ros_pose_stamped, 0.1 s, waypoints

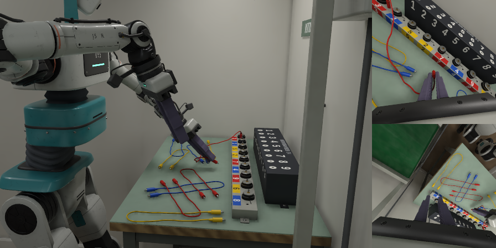R 438 -236 1031, 37 20 -91, -48 88 0, 26. L 492 215 828, 67 9 -74, 58 -67 46, 11. Base. Camera 551 -1053 1251, -12 97 -22, 99 12 1
right_pose: {position: {x: 0.4381, y: -0.2359, z: 1.0313}, orientation: {x: -0.244, y: 0.945, z: 0.053, w: 0.211}}
right_gripper: {position: 0.0263}
left_pose: {position: {x: 0.4921, y: 0.2154, z: 0.8275}, orientation: {x: 0.846, y: 0.391, z: 0.347, w: 0.109}}
left_gripper: {position: 0.0110}
base: {forward: 0.0000, left: 0.0000, turn_left: 0.000}

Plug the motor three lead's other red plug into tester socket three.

left_pose: {position: {x: 0.4917, y: 0.2139, z: 0.8241}, orientation: {x: 0.877, y: 0.312, z: 0.360, w: 0.062}}
left_gripper: {position: 0.0000}
base: {forward: -0.0001, left: -0.0002, turn_left: 0.000}
